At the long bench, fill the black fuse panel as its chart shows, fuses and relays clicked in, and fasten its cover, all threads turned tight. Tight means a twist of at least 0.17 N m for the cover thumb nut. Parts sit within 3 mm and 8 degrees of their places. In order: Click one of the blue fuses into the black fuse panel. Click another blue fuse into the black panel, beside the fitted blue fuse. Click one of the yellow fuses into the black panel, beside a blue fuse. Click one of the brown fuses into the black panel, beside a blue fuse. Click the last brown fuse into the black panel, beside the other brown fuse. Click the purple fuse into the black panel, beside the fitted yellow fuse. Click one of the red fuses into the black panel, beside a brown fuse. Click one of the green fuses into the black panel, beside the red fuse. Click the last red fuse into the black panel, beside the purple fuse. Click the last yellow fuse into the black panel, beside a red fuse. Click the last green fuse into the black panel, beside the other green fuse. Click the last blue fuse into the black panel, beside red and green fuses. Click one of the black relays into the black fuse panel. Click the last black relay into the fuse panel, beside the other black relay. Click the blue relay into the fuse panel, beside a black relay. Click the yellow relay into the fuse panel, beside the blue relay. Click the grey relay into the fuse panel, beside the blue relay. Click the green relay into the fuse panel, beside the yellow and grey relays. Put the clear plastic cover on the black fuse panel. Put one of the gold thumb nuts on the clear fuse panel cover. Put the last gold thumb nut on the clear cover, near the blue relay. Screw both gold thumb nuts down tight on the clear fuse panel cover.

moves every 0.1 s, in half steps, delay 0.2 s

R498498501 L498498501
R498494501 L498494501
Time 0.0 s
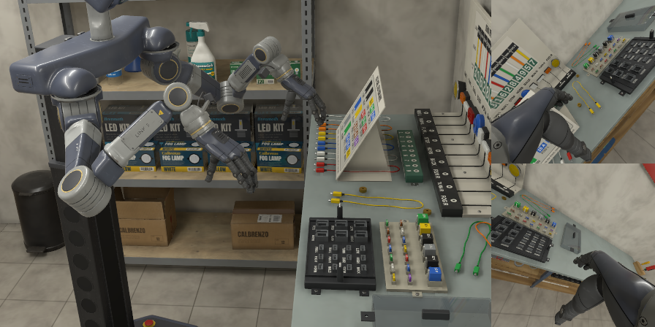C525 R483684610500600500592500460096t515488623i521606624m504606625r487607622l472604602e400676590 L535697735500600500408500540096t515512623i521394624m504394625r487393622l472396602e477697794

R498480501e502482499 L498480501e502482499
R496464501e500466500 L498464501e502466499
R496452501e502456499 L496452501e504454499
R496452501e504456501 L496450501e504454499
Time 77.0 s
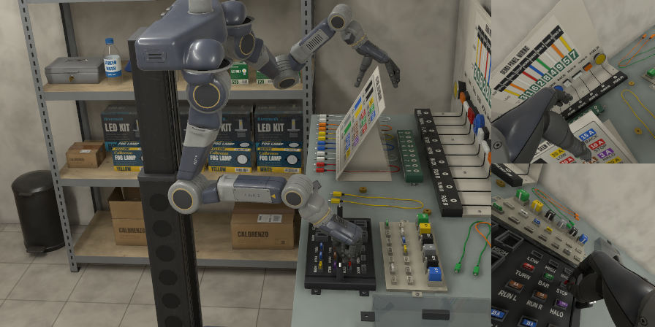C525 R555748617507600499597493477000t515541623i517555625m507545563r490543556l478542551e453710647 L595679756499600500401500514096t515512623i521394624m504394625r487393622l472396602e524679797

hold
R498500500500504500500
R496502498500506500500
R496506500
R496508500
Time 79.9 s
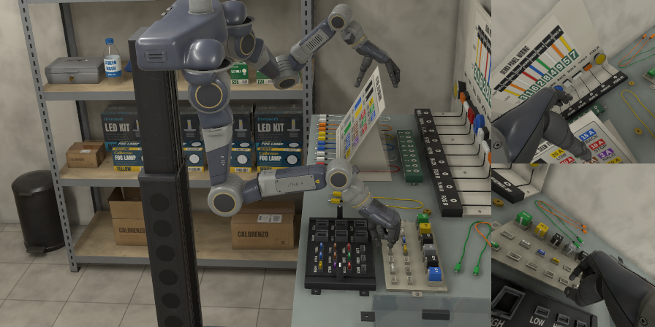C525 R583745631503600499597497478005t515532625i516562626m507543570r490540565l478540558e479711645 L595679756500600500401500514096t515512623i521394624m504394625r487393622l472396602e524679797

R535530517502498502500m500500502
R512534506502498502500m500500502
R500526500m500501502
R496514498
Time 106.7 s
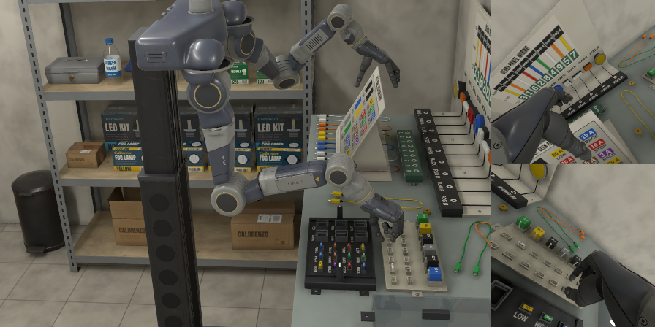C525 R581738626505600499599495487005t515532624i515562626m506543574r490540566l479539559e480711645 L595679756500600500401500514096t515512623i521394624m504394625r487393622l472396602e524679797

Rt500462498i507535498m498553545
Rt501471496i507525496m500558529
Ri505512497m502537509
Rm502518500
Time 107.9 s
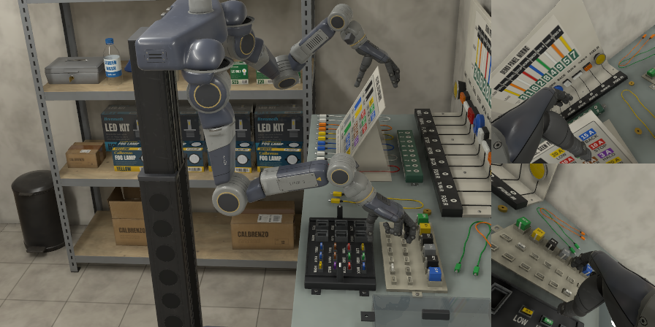C525 R582738627505600499599495487075t515503625i523591625m506595625r490540566l479539559e481711645 L595679756500600500401500514096t515512623i521394624m504394625r487393622l472396602e524679797

R549502530i500489500m500488500
R551502530t500503500i500495500m500494500
R553502530t500503500i500497500m500495500
R553502532t500503500m500496500
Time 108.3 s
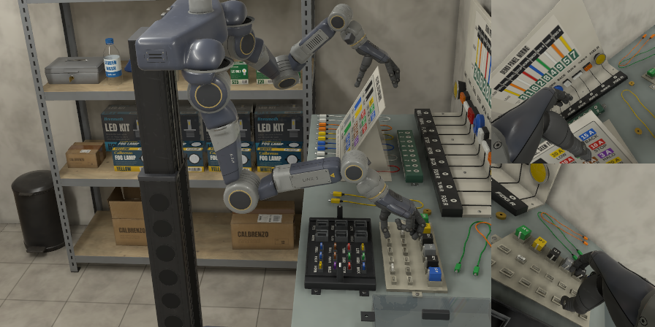C525 R592739632505600499599495487050t515514624i523577625m506581625r490540566l479539559e489710645 L595679756500600500401500514096t515512623i521394624m504394625r487393622l472396602e524679797

R553502532t500504500
R551506530t500504500i500497500r500500499
R543514527t500501500i501500500r499500500
R527530517i500501500
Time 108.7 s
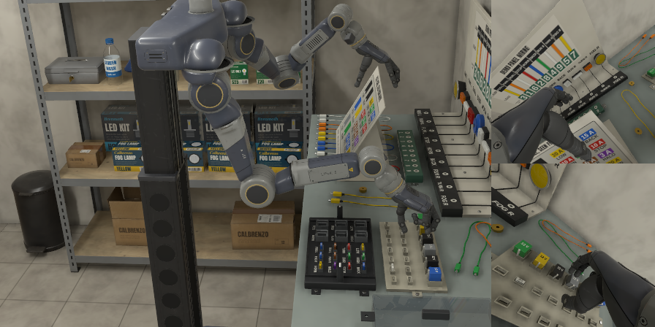C525 R602740638505600499599495487043t515517624i523575625m506575625r490540566l479539559e499706647 L595679756500600500401500514096t515512623i521394624m504394625r487393622l472396602e524679797

R512538508i500501500
R502534502
R498524500
R498516498r501500500
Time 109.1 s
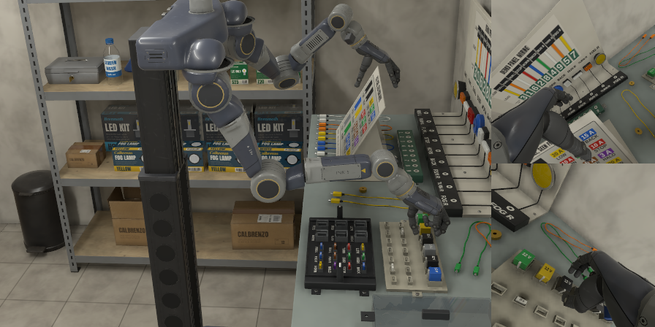C525 R611746643505600499599495487040t515519624i524574625m506574625r490540566l478539559e505704648 L595679757500600500401500514096t515512623i521394624m504394625r487393622l472396602e524679797

R498508498
hold
hold
Rt500505500i500495500m500495500
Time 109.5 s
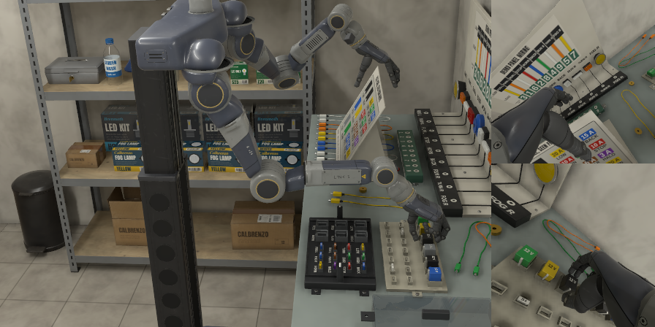C525 R611750644505600499599495487040t515519624i524574625m506574625r490540566l478539560e504704648 L595679756500600500401500514096t515512623i521394624m504394625r487393622l472396602e524679797

hold
Rt500505500i500495500m500495500
Rt500505500i500495500m500495500
Rt500504500i500495500m500495500
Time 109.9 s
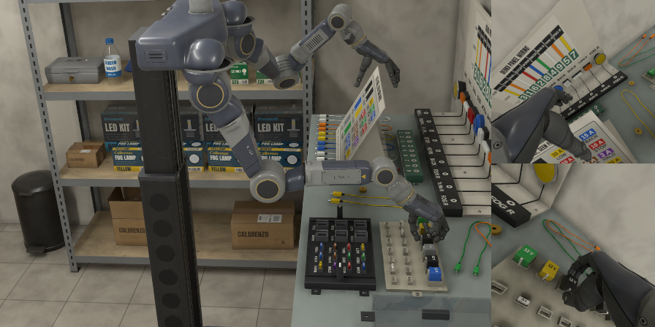C525 R611750644505600499599495487034t515522624i524571625m506570625r490540566l479539559e504704648 L595679756499600500401500514096t515512623i521394624m504394625r487393622l472396602e524679797

Rt500499500i500498500m500499500
Rt501508498i499497499m500497498r500500499
Rt501518495i499493498m500492497r500500497l500500497
Rt502527491i498488496m500488495l501500497
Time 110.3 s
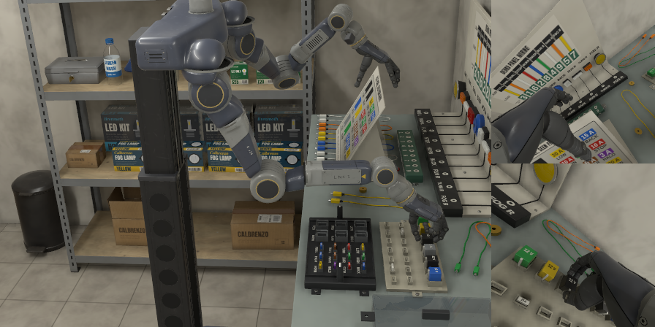C525 R611750644505600499599495487029t515523625i524567626m506568626r490540566l479539559e504704648 L595679756499600500401500514096t515512623i521394624m504394625r487393622l472396602e524679797

Rt502525492r500500497
Rt502525492i499487496m499487495r500500497l501501498
Rl500500498
Rr500500497l500500498
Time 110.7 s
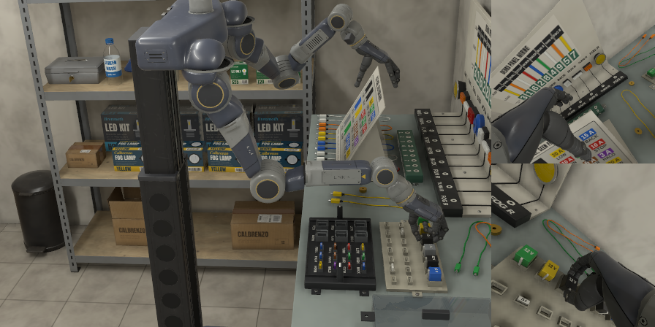C525 R611750644505600499599495487026t515526624i523567625m506567625r491540563l479539557e504704648 L595679756500600500401500514096t515512623i521394624m504394625r487393622l472396602e524679797

Rr500500497l500500498
hold
Rt503525492r499501497l500501498
R498496498
R498488498
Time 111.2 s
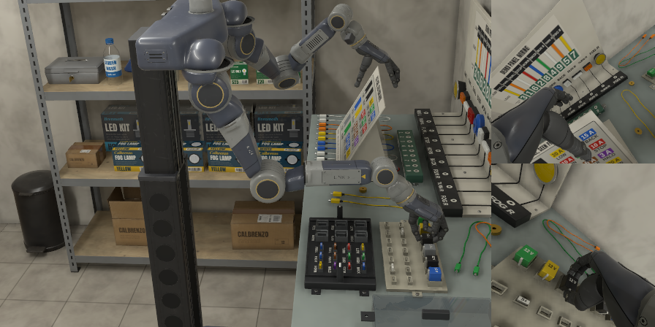C525 R611750644505600499599495487026t515526624i524566625m506567625r491540559l479540554e504704648 L595679756500600500401500514096t515512623i521394624m504394625r487393622l472396602e524679797

R498474498r500501499l500501498
R498460500
R488452504
R469452515m500488496r500502499
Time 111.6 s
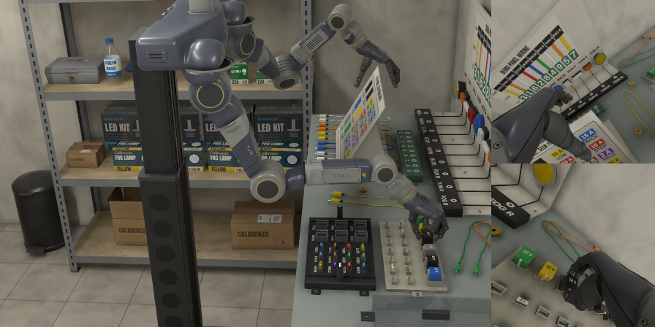C525 R611748643505600499599495487026t515526624i524566625m506566625r490540557l478541552e504704648 L595679756499600500401500514096t515512623i521394624m504394625r487393622l472396602e524679797

R447460528
R429478538
R420494547
R416500547
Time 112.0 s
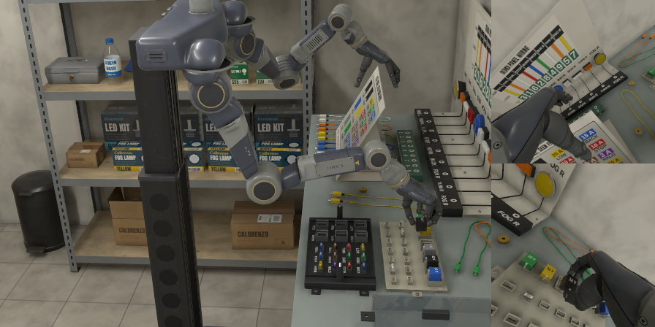C525 R605738647506600499599494487026t515526624i524566625m506567625r490543556l478542551e500706648 L595679756499600500401499514096t515512623i521394624m504394625r487393622l472396602e524679797

R416500547
R416500547
R418502545
R425504541
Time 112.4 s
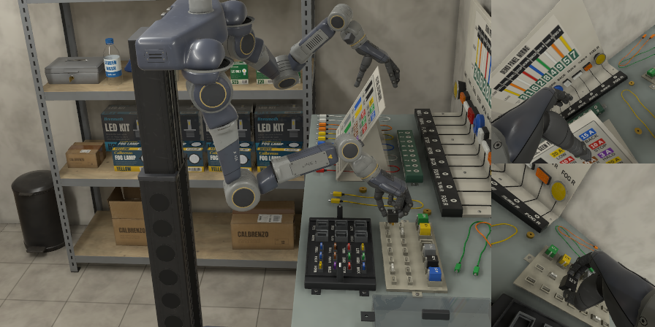C525 R588737657506600499599494487026t515526624i524566625m506566625r490543556l478542551e485711648 L595679757499600500401500514096t515512623i521394624m504394625r487393622l472396602e524679797

R439512534
R461524521
R478528511
R490524502
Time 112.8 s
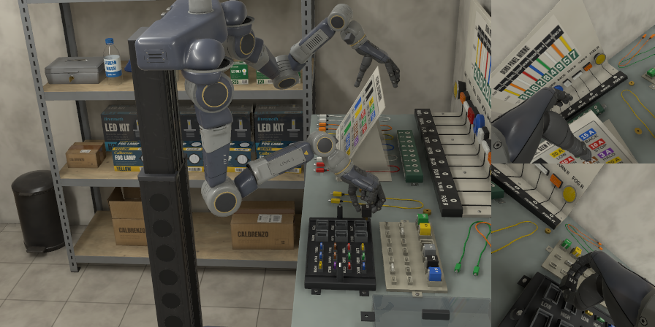C525 R572738666506600499599494487026t515526624i524566625m506566625r490543556l478542551e472712645 L595679756500600500401500514096t515512623i521394624m504394625r487393622l472396602e524679797

R496514500
hold
hold
R500504498
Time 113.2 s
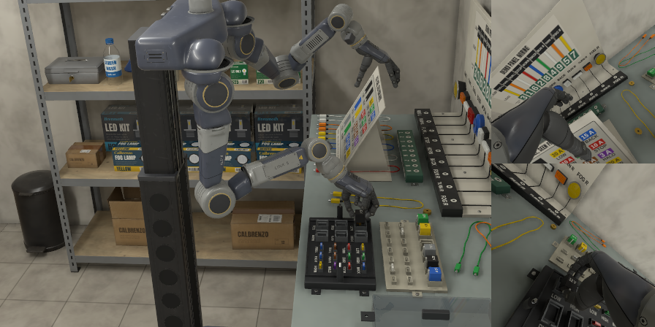C525 R570743668505600499599495487026t515526624i524566625m506566625r490543556l478542551e469712644 L595679756499600500401500514096t515512623i521394624m504394625r487393622l472396602e524679797

R500508498t503531488i497485495m499485493
R500512498t504533487i497484495m499484493
R498516498t504534487i498483495
R496518498500502500500
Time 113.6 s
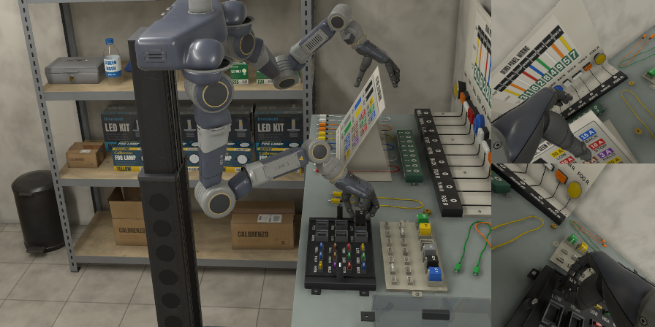C525 R570744668505600499599495487025t515526624i524566625m506566625r490543556l478542551e469712644 L595679756500600500401500514096t515512623i521394624m504394625r487393622l472396602e524679797

R494522496
R492524496500502502500
R492526496500502502500
R494522498500502502500
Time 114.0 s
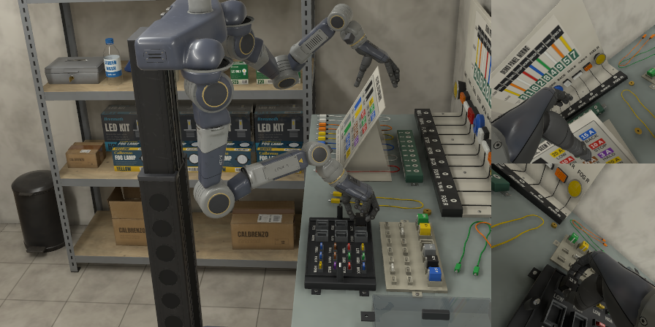C525 R570746668506600499599494486025t516526624i524566625m505566625r490543556l478542551e469712643 L595679757500600500401500514096t515512623i521394624m504394625r487393622l472396602e524679797

R492516498
hold
hold
R496510498500500502500t501518495i499491497m500492497
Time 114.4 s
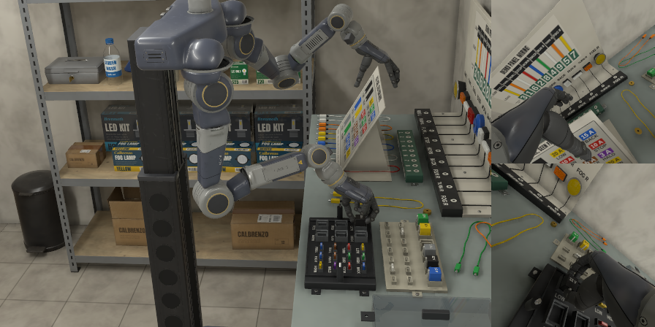C525 R570747668507600500599493485025t515526624i524566625m505566625r490543556l478542551e468712643 L595679756500600500401500514096t515512623i521394624m504394625r487393622l472396602e524679797

R498502498500500500500t500500501i500499500m500499500
R498498498t500499500i500502500m500501500
R498492498t500498500i500503500m500503500
R496482498t500497499i500504500m500504500
R500472496t500494499i500506500m500507500r500499502l500499501
R509470482t500495500m500505500r500497503l501498505
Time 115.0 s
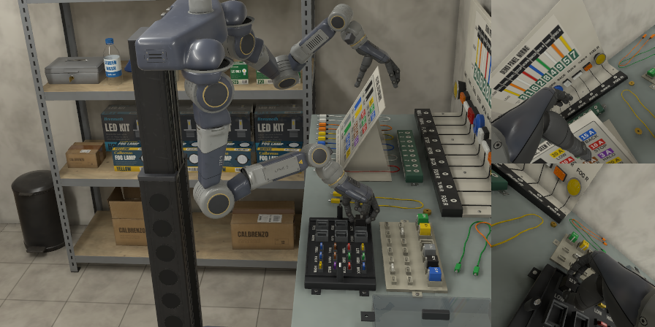C525 R570747668506600500599494485030t515524625i524568625m506568625r490543556l478542551e468712643 L595679756499600500401499514096t515512623i521394624m504394625r487393622l472396602e524679797

R523472465t500497500r500498506l500499504
R538482447500498500500r500499504l501498504
R550494432t500501500l500499505
R555498422m501500500r500501504
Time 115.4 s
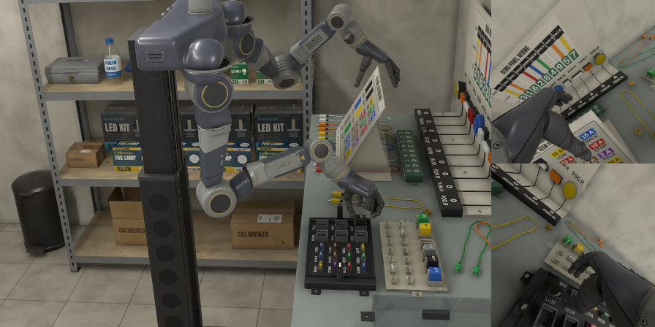C525 R572741664507600500599493485041t515518624i524574625m506574625r490540559l478540554e471712644 L595679757500600500401500514096t515512623i521394624m504394625r487393622l472396602e524679797

R555498420500500500500
R553498422r500500502
R553498422r500500502
R555500422500498500500r500499501
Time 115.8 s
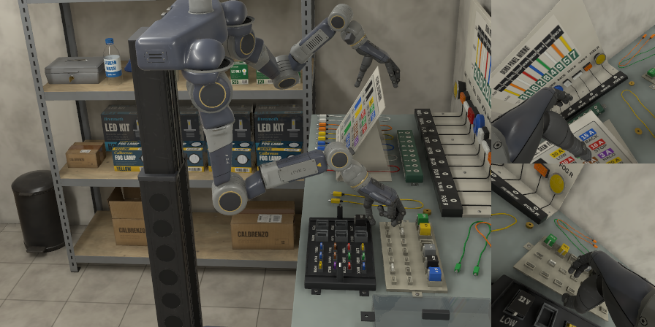C525 R583740651506600500599494486040t515519624i524574625m506574625r490541563l478539559e480711646 L595679756500600500401500514096t515512623i521394624m504394625r487393622l472396602e524679797

R555500422
R555498422e568478494
R553500424
R544514436
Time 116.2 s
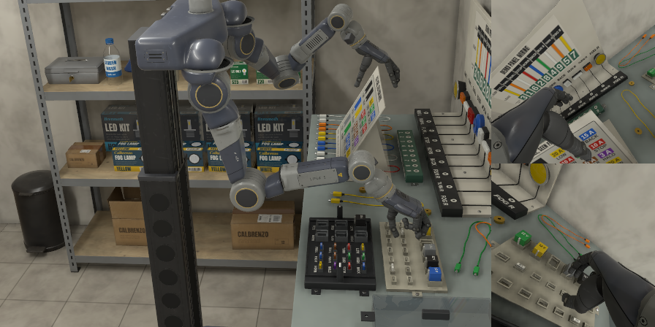C525 R597740632505600500599495487040t515519624i524574625m507574625r490540566l478539559e493708645 L595679756500600500401500514096t515512623i521394624m504394625r487393622l472396602e524679797

R532528451
R515536473
R504536492
R498528500
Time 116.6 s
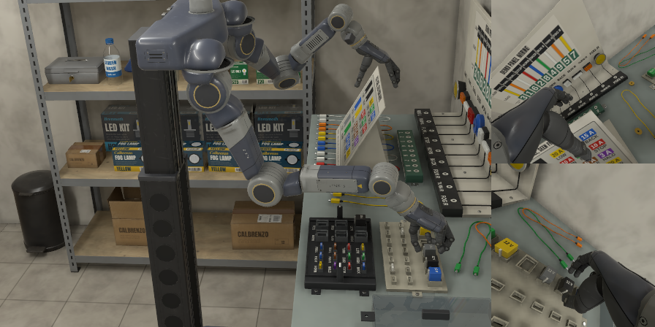C525 R607743618505600500599495487040t515519624i524574625m507574625r490540566l478539559e505704643 L595679756500600500401500514096t515512623i521394624m504394625r487393622l472396602e524679797

R496514500
R496506500500498500500
hold
hold
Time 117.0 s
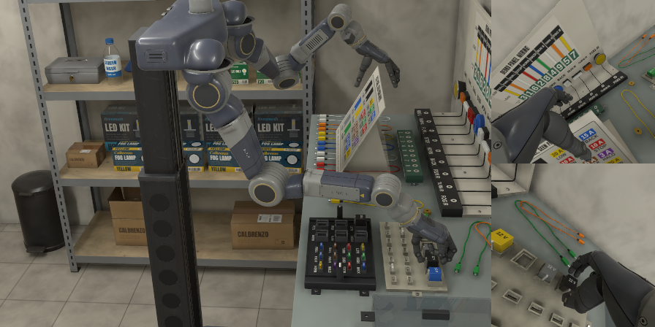C525 R608749617505600500599495487040t515519624i524574625m507574625r490540566l478539559e505704642 L595679756500600500401500514096t515512623i521394624m504394625r487393622l472396602e524679797

hold
Rt500505500i499495500m500496500
R498498500
Ri500495500m500496500
Rt500504500i500495500m500496500
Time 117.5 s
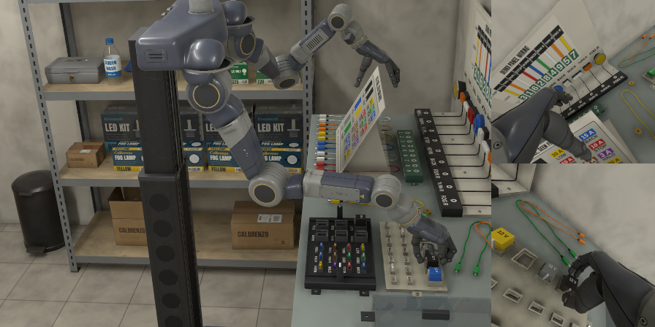C525 R608750617505600500599495488039t515520624i524573625m507574625r490540566l478539559e505704642 L595679756499600500401500514096t515512623i521394624m504394625r487393622l472396602e524679797

Ri500495500m500496500
Rt500503500i500498500m500496500
Rt500501500m499500500
Rt501510498i499495499m499497499r500500499l501500499
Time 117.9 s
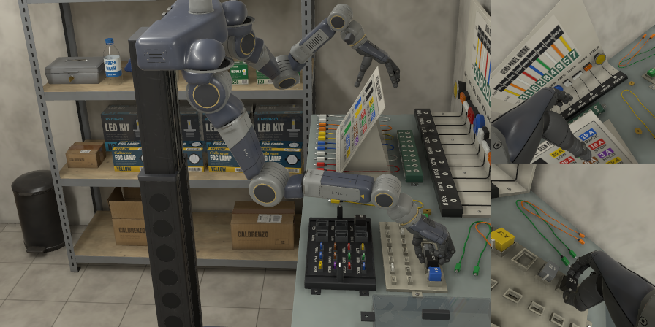C525 R608750617505600500599495488029t515524624i524568626m507568625r490540566l478539559e505704642 L595679756500600500401500514096t515512623i521394624m504394625r487393622l472396602e524679797

Rt502520495i499490497m499492497r500500497l501501497
Rt502526492i498487496m500488496
Rt502524492i498487496r500500497
Rt502525492i498486496m500488496r500500497l500500498
Rl500500498
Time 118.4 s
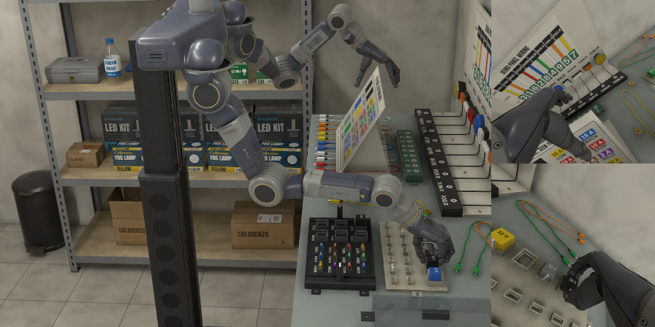C525 R608750617505600500599495488026t515526624i524567625m506567625r490540563l479540557e505704642 L595679756500600500401500514096t515512623i521394624m504394625r487393622l472396602e524679797

Rr500500497l500500498
Rr500500497l500501498
hold
R498492498r500501498l500501498
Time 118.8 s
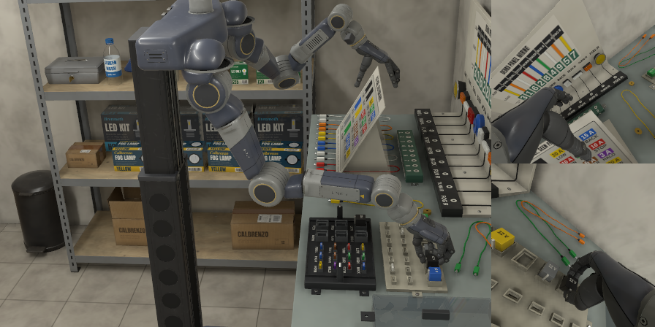C525 R608750617505600500599495488026t515526624i523566625m506567625r491540560l479540554e505704642 L595679756500600500401500514096t515512623i521394624m504394625r487393622l472396602e524679797

R498484498
R498470500
R496454502m499488495r499501499l500501499
R484448513
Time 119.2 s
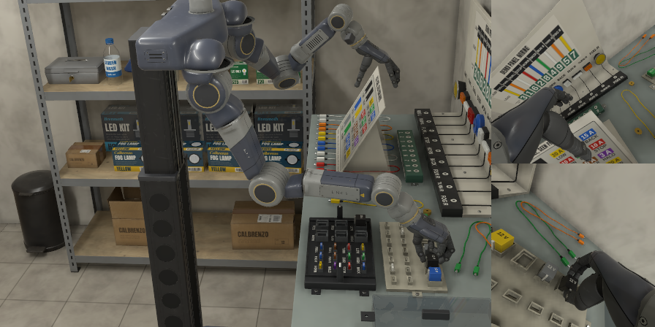C525 R608748617505600500599495488026t515526624i523566625m506567625r491541558l478541552e505704642 L595679756499600500401500514096t515512623i521394624m504394625r487393622l472396602e524679797

R463454531
R442470550r500501499
R428486565
R422496571
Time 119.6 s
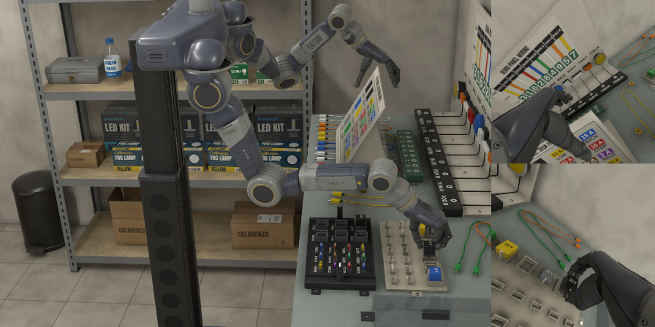C525 R604739620505600500599495488026t515526624i523566625m506567625r490542557l478542551e503705643 L595679756499600500401499514096t515512623i521394624m504394625r487393622l472396602e524679797

R420500571
R420502571
R420502571
R426502569
